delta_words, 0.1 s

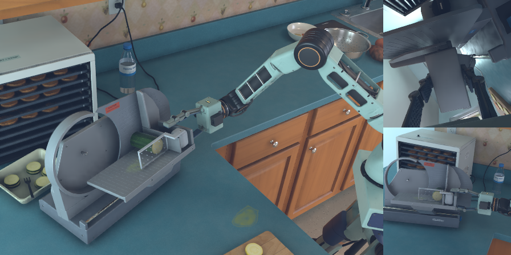R 12 897 1142, -75 5 -66, 19 97 -13, 65. Camera 1069, 5 60 80, 100 -8 0

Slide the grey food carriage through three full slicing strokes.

R right 2 away 4 tipaway 0 close 5
